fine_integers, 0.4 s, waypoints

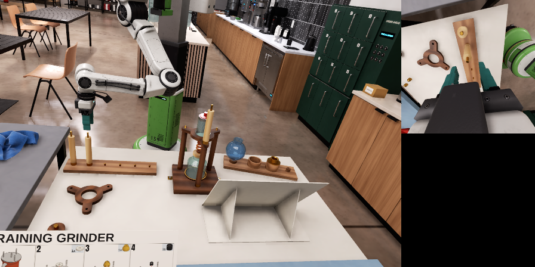R 633 -5 234, 0 0 -100, -87 -50 0, 50. Base. Camera 1464 766 818, -85 -26 -47, -37 92 15
63336,-550,23439,-27185,15727,44,4996,0,0,0

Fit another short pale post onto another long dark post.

63628,-926,13278,-27258,15684,-52,4996,0,-1,-1
